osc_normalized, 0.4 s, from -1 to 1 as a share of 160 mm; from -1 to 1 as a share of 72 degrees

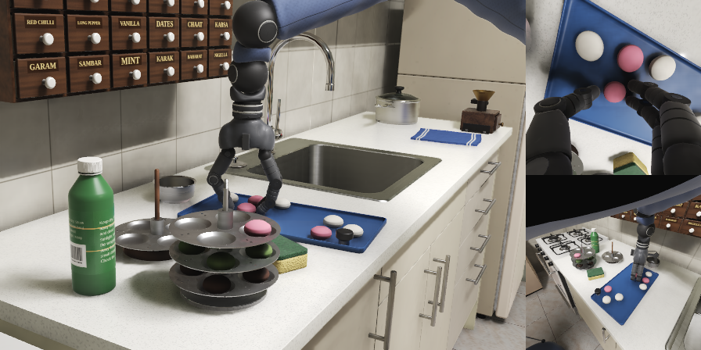R 626 -570 936, -1 0 -100, -100 -6 1, 45, tips 0 -34 176, 15 33 178, -15 33 178. Camera 501 608 1307, 7 -96 -25, -100 -9 4

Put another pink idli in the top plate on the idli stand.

[-0.002, 0.003, -0.002, 0.000, 0.000, 0.000, 0.68, 0.000, 0.064, 0.000, 0.000, -0.076, 0.000, 0.000, -0.079, 0.000]
